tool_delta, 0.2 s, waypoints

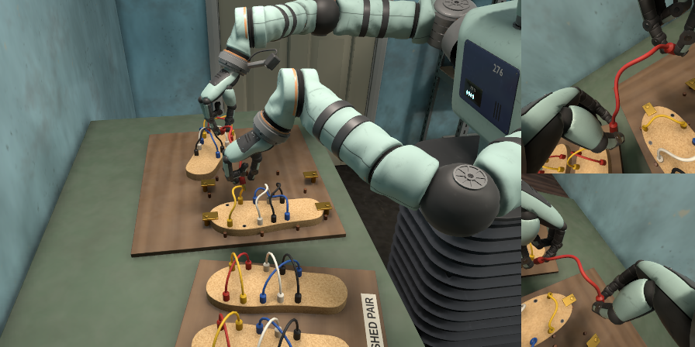R -80 413 779, 11 99 -10, -88 5 -48, 1, tips 16 30 104, 15 48 106, 5 38 53. L -34 459 670, 3 97 23, 95 -10 28, 8, tips 13 -25 105, 13 -54 105, 5 -37 62. Base. Camera 632, 0 56 83, 100 0 0

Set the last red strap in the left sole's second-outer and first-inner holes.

R500500500500498501501t501513495i501485494m500500501 L500500500500500500492t500492500i501507500m500500501 B500500500
